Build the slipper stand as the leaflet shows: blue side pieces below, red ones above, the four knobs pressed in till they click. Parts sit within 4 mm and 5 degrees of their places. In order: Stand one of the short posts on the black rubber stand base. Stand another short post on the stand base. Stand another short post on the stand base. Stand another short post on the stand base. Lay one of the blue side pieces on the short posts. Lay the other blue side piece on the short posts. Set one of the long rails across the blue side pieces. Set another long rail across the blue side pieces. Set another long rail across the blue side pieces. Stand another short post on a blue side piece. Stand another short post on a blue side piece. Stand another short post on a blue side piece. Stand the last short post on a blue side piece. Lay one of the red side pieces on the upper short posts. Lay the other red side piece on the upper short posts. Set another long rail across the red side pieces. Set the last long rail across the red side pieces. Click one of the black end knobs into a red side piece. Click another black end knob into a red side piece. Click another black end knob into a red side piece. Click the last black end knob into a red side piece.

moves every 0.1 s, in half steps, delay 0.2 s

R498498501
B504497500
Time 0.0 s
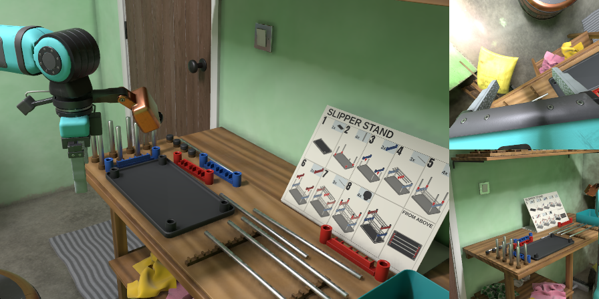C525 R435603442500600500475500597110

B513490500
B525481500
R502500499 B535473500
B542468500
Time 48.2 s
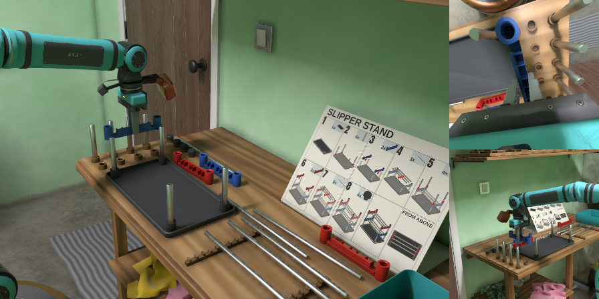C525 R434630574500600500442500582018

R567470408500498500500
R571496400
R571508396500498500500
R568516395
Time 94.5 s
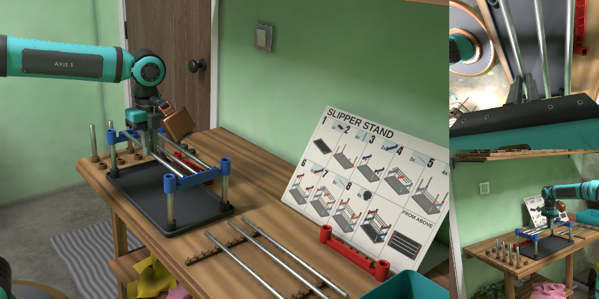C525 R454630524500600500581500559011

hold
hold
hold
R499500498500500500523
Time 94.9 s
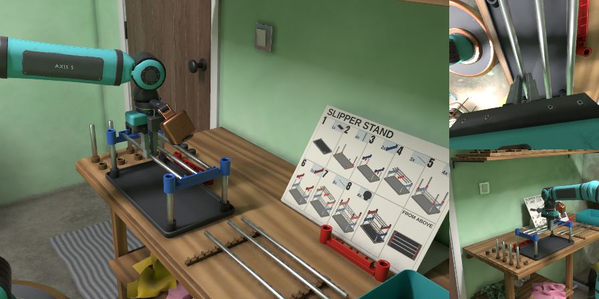C525 R454631524500600500581500559011

hold
hold
hold
R498492501
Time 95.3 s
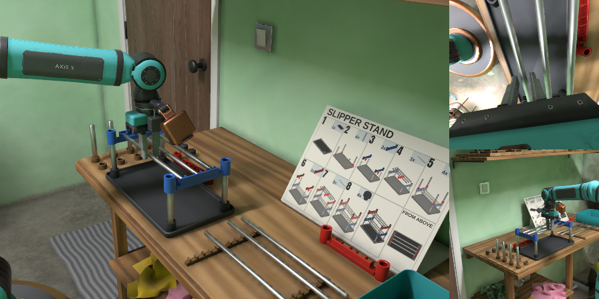C525 R454632524500600500581500559034

R498482501
R493468505500498500500
R479458518500492500500
R461452536500488500504
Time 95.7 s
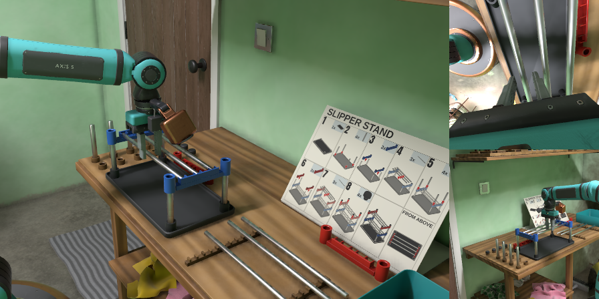C525 R454630525500600500581500559034

R440454558501484502500
R425462573503482501500
R418472583503480501500
R415480586503480501500
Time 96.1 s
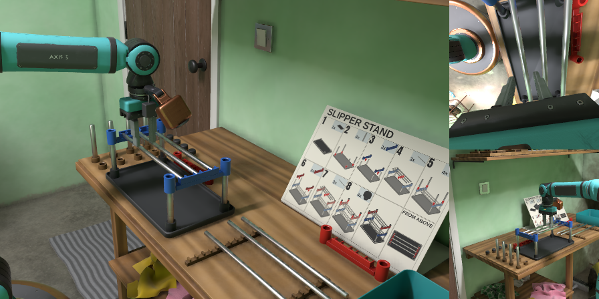C525 R446622532500600500576500565038

R414488589502480504500
R415494591502480504500
R414498589501478502500
R414502589503478501500
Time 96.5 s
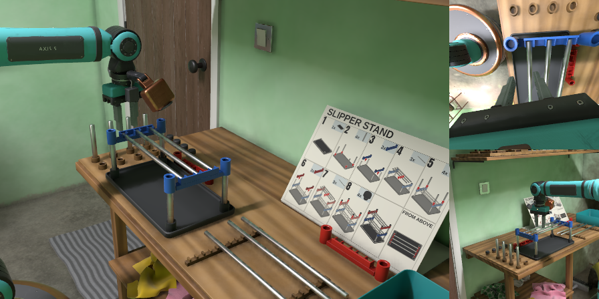C525 R431619548499600500567500574038

R414508589503478501500
R416514588503478501500
R416520588500476500500
R420524582500476500500
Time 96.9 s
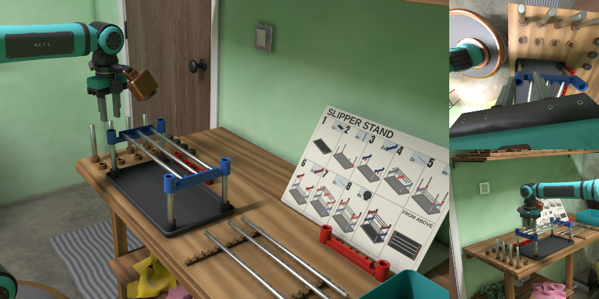C525 R416619564499600500556500583038

R428528572500478500500
R442528557501482502500
R462524538
R476518521
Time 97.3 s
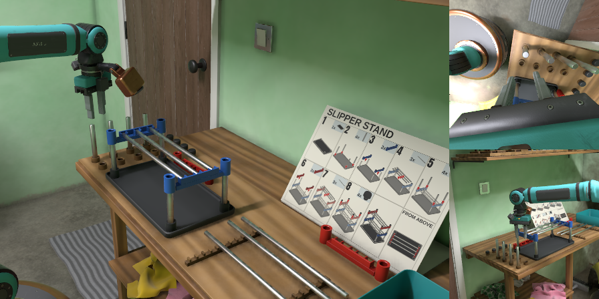C525 R402624579500600499543500590038

R488510507
R494502502502500499500
hold
R499498498
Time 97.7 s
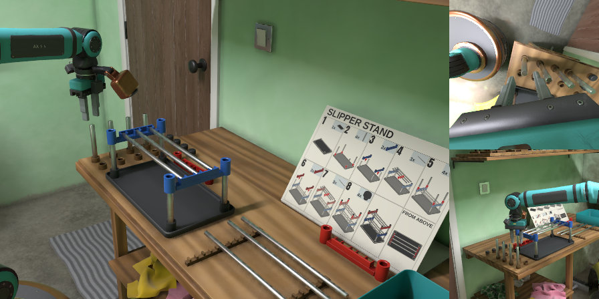C525 R398627583499600500541501591038

hold
hold
R499508498
R499522498
R499542498
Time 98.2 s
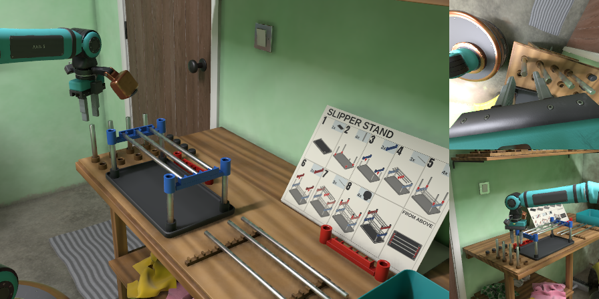C525 R398627583500600500540500591038

R499556498
R499560498
R499552498
R499536498
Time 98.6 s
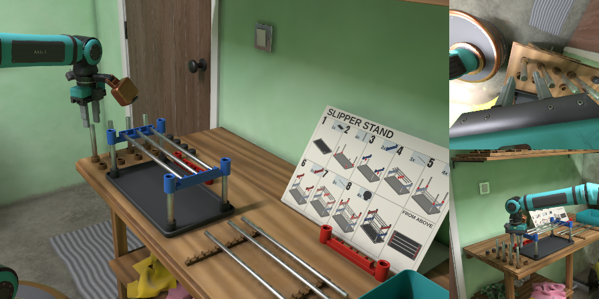C525 R398636583500600500540500591038

R498522496
R499510498
hold
hold
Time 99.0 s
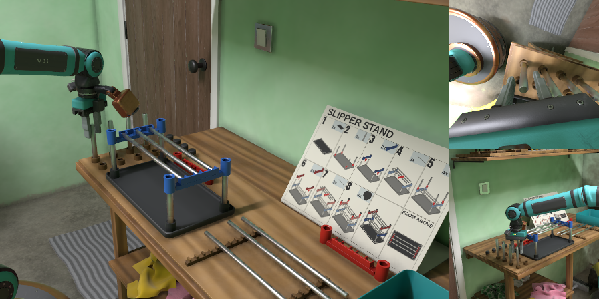C525 R398643583500600500540500591038

R499498498500500500462
hold
hold
hold
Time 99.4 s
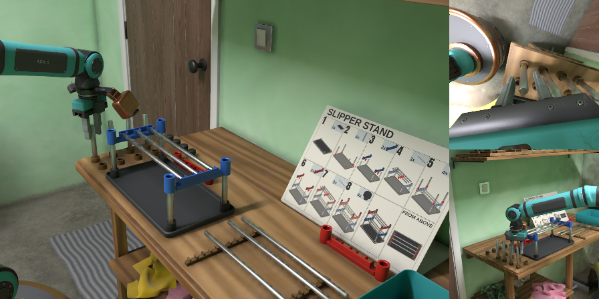C525 R398643583500600500540500591021

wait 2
R497486499
R498468496
R498440496
R502414495
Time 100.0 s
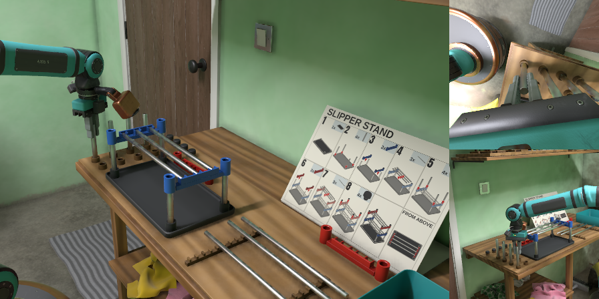C525 R398642583500600500541500591015

R507396486
R516388476
R525390461
R533396451
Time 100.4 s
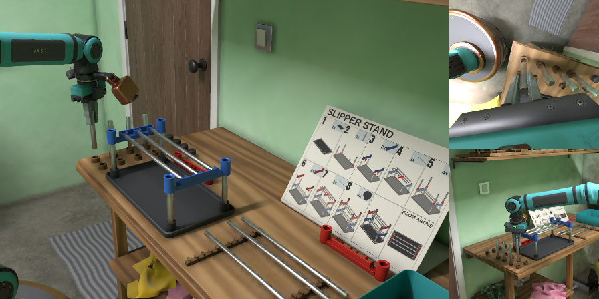C525 R399626582500600500541500591015

R544406440
R550412433
R554422427
R555430424
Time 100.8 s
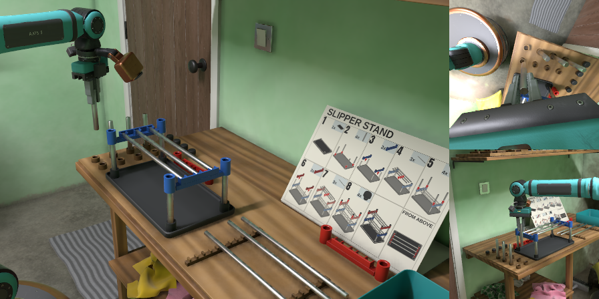C525 R406608573499600501540500591015

R553448425
R549468431
R538498447
R527520462
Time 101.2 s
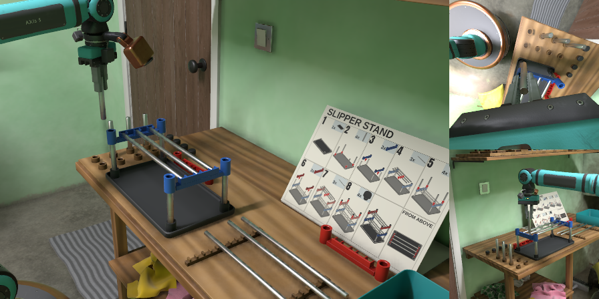C525 R416596560499600501540500591015

R513528479
R504526490
hold
hold
